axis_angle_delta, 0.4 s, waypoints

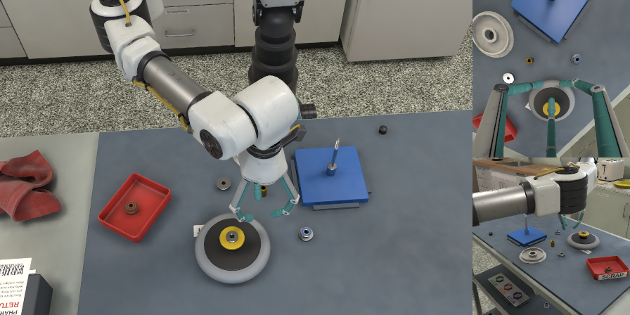R 679 -130 94, -1 0 -100, 100 7 -1, 40, tips 0 -26 199, 23 13 200, -22 14 199. Camera 1155 -205 928, -58 4 -81, 9 100 -2

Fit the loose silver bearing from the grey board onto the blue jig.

position: 2.2 8.7 -3.1; rotation: 0.01 -0.08 1.00 4.1; gripper: 4.0; thumb: 0.0 0.0 0.0; index: 0.0 0.0 0.0; middle: 0.0 0.0 0.0
